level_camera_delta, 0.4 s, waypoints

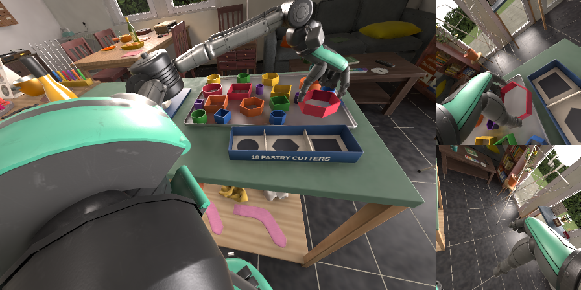R 468 -13 -87, 0 100 -1, 83 1 55, 96, tips 15 -12 123, 21 106 124, 4 106 125, -13 107 122, -28 104 102. L 255 259 410, -1 100 -1, -99 -1 11, 59, tips 15 4 124, 15 -95 125, 6 -44 65, -10 -40 58, -21 -41 52. Base. Head 57 40. Camera 353, -10 70 70, 99 14 0

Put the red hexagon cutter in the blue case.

R501500500501500500500 L450498458499532500486t500493501i501507501m500500502r500499500l500500501 B500500500 E499500
